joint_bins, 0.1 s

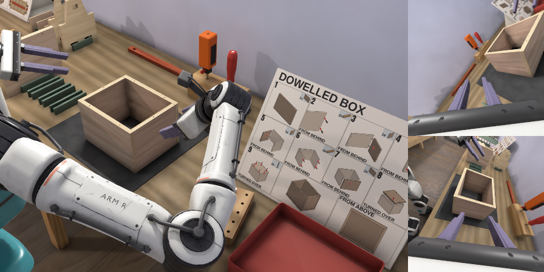R joints 28 71 -22 106 111 -69 -68, 462 -258 160, 25 69 -68, 97 -14 22, 70. L joints 85 76 -109 131 0 -23 48, 506 169 162, 76 -52 -38, -65 -57 -50, 37. Torso joints 409. Base. Camera -192 -743 812, 65 40 -65, 54 -84 1

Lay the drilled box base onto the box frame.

141 124 123 125 125 113 143 139 143 138 125 129 163 126 109 73 128 128 128 128
